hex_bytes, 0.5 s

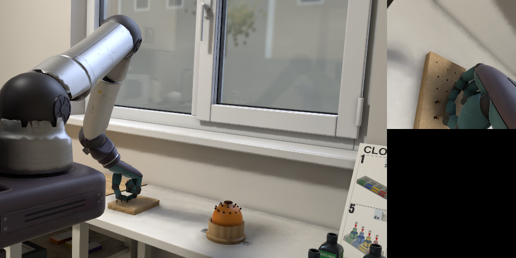R -181 387 1251, 11 98 -14, 80 0 60, 0, tips 18 38 107, 19 53 108, 7 44 66, -10 40 58, -21 40 53. Base. Camera 410, 1 12 99, 100 -5 0

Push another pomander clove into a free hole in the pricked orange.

68182A63C8789369A6FFF80080080080080080080080080080180F7F7800800800800800800
